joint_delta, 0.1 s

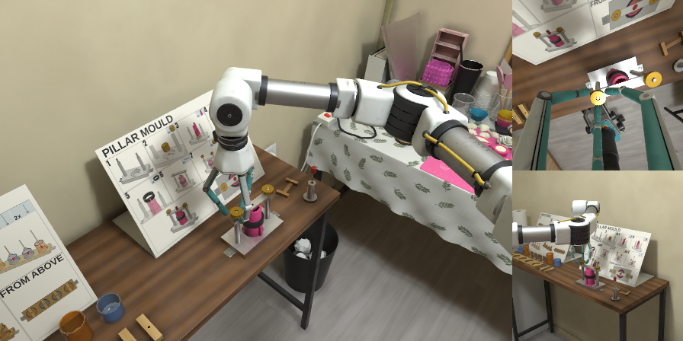R joints 87 53 -80 78 -95 95 0, 599 -319 128, 0 0 -100, -91 -42 0, 34, tips 0 -24 199, 20 12 199, -21 12 200. Torso joints 340. Base. Camera 279 223 798, 34 -68 -65, -90 -45 0

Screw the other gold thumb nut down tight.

R505501491500505497143501t500501500i500500500m500500500 T501 B500500500
